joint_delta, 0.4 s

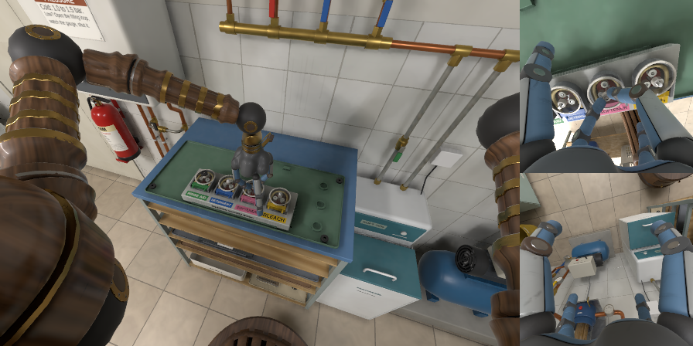R joints 1 96 83 95 -96 -96 -130, 516 -705 259, 0 0 -100, 84 54 0, 195, tips 0 -110 179, 109 0 179, 0 109 179, -109 0 179. L joints 49 105 -109 122 -88 66 11, 566 201 92, 0 0 -100, 51 -86 0, 10, tips 0 15 177, 121 0 175, 0 -15 177, -115 0 177. Torso joints 346. Base. Camera 112 24 709, 63 21 -75, 32 -95 0

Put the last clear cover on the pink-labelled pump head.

Rm500500500 L497493491498489495503490t500490494i500500500m500514492r499500500 B500500500
